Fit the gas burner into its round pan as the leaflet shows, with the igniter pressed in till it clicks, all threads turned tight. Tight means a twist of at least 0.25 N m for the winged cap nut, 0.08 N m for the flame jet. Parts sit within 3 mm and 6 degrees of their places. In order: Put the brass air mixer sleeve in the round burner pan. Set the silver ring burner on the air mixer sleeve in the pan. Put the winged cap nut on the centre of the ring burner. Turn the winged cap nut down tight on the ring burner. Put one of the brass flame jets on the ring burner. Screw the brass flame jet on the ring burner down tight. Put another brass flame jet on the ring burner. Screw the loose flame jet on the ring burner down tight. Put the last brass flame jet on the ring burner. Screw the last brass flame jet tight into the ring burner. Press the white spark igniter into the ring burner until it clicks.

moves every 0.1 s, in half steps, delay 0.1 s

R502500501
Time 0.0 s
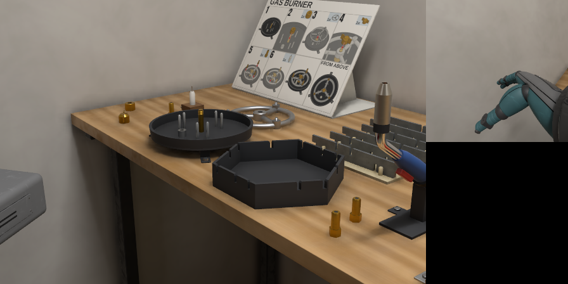C520 R381509531403508522523507597081t513490603i518589604m503590605e367497439

R506504505t500506501i500494501m500494500
R512512510500502497500t500511501i500489501m500488500
R529532527498506493500t500511501i500488501m500488500
R548556549498512487500t500512500i500489500m500488500
R568578568496518483500t500511500i500489500m500488500
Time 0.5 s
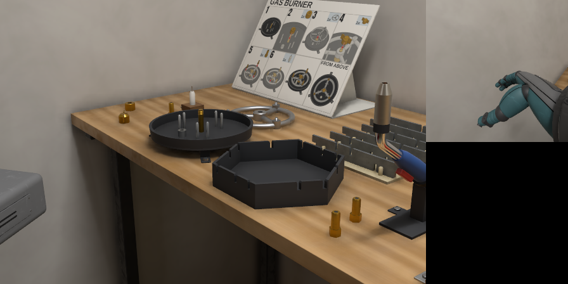C520 R383513534404511524525507597064t513501605i518577606m503578605e371495443

R582590580496520480500t500501500i500501500m500499500
R589594587494522479500t501515499i500491499m500495499
R589596589493524478500t500502500i500497500m500497500
R591596591491524477500t500503500m500495500
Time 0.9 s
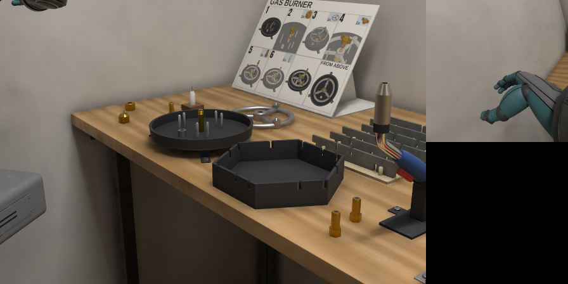C520 R399530550410524536538506592042t513513605i518567605m503569605e384490456

R589598589491524477500t500510498i500492499m500496499
R589596589491524477500t499500500i500499500m500499500
R589598589491524477500t500498500
R589596589490524478500
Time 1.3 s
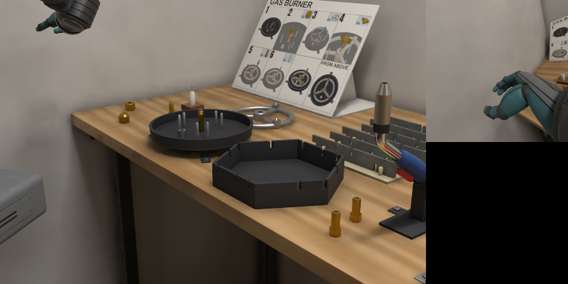C520 R413545564418536544549505587037t513516604i518564605m503566605e398491470

R589596589490524478500
R588596591488524480500t500499500
R588596591487524478500
R588596591487524478500
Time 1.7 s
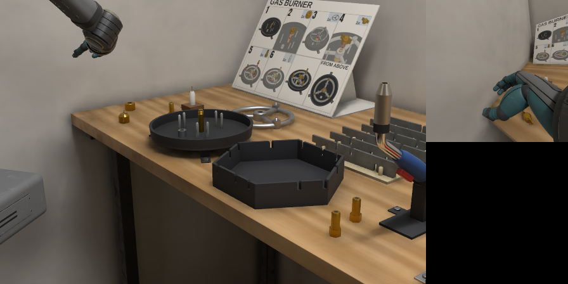C520 R428563580430549552560503580042t513512604i518566606m503567605e410498484

R588596591487524478500
R585594588487524481500
R581590584489524482500
R565572566490520487500
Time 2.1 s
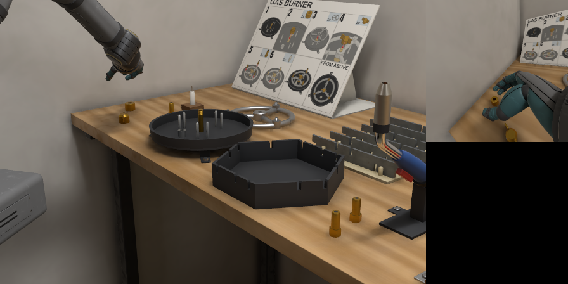C520 R444580595443561555571502571042t513512604i518566606m503567605e419510498

R543550545493514489500
R525526524
R511510512
hold
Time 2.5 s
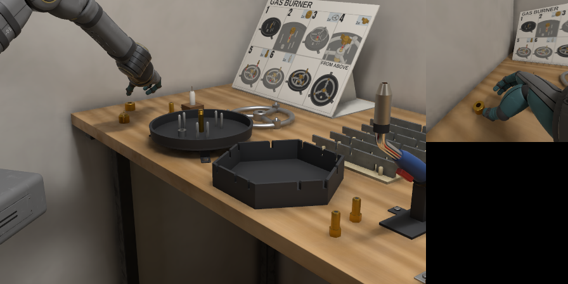C520 R451589603451566557576500565042t513512604i518566606m503567605e421516503

hold
hold
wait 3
R500496500
hold
